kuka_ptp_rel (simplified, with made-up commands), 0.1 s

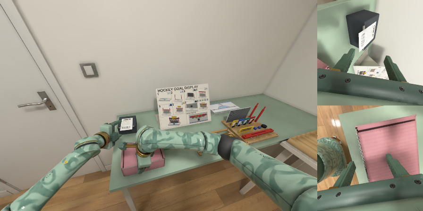R joints 65 21 -76 106 84 -100 18, 442 4 80, 18 25 -95, 98 0 19, 74. L joints 42 28 -47 100 31 -51 136, 623 91 140, 81 -41 -42, 40 -14 91, 71. Torso joints 323. Base. Camera 158 -22 578, 81 -20 -55, -24 -97 0

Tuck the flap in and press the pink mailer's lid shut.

R: PTP_REL {A1 0.04, A2 -0.03, A3 -0.01, A4 0.01, A5 0.03, A6 -0.05, A7 0.06}
R: GRIP(74.0)
L: PTP_REL {A1 1.59, A2 -1.04, A3 -0.19, A4 -1.47, A5 2.83, A6 -3.46, A7 2.27}
